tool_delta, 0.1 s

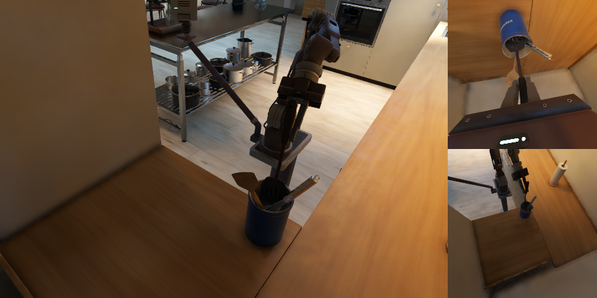R 177 405 576, -32 64 -70, 90 -2 -44, 20. Camera 730, 3 62 78, 100 -5 0

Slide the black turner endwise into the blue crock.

R528499522500500500481
